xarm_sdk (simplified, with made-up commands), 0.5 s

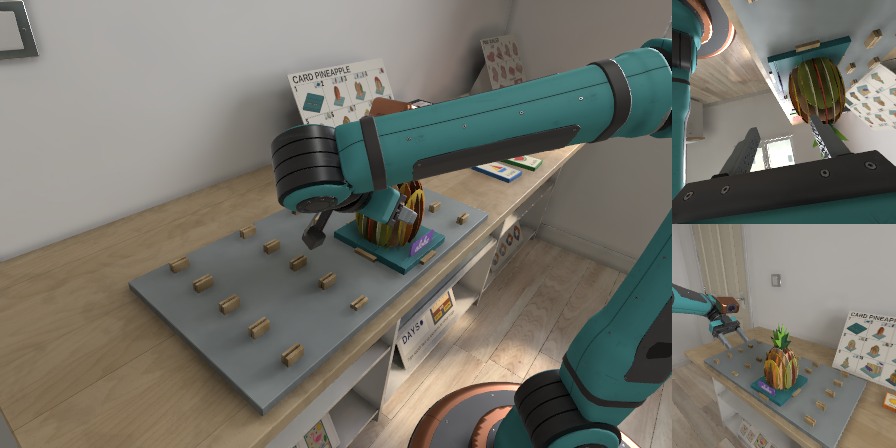R 350 244 192, 26 -79 -56, 95 32 0, 70. Camera -91 628 520, 71 -46 -53, -51 -86 6
arm.set_servo_cartesian([350.1, 244.2, 192.0, 179.8, 56.2, 108.3])
arm.set_gripper_position(538)

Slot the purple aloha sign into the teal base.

finish()
